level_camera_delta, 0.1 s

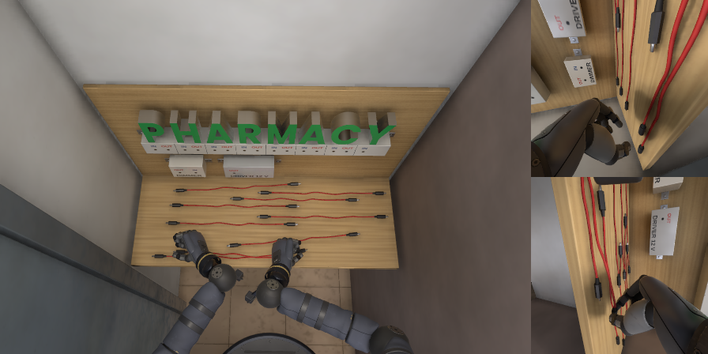R 99 1251 282, 67 70 25, -34 -1 94, 2, tips 17 33 125, 17 56 126, 6 44 64, -10 41 57, -22 41 52. L -262 1239 290, -82 57 2, 0 4 -100, 16, tips 15 -25 124, 15 -68 125, 6 -44 74, -10 -40 66, -21 -39 60. Base. Camera 1287, 0 92 39, 100 0 0

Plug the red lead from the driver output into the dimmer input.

R500498499499495502498t499512497i502489496m500500499r499501499l500501500 L507508497501500500501t500500500i500500500m500500500r500500500l500500500 B500500500
